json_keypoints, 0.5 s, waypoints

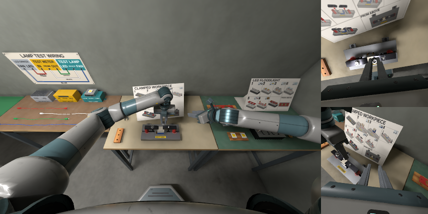R 579 -214 227, 62 36 -70, 50 -87 0, 28. L 566 -26 149, 0 1 -100, -6 -100 -1, 16. Base. Head 0 48. Camera 135 -3 793, 67 0 -75, 0 -100 0
{"right": {"points": [505.1, -256.6, 311.6, 566.8, -193.1, 227.1, 590.9, -234.8, 227.1]}, "left": {"points": [565.7, -26.7, 269.5, 565.1, -43.8, 149.3, 567.1, -7.9, 149.6]}, "base": [0.0, 0.0, 0.000], "head": [-0.003, 0.838]}

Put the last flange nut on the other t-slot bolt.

{"right": {"points": [505.0, -256.1, 311.8, 566.8, -192.6, 227.3, 590.9, -234.3, 227.4]}, "left": {"points": [542.4, -64.7, 258.1, 541.6, -75.1, 138.1, 541.6, -55.1, 138.0]}, "base": [-0.2, 0.0, 0.000]}
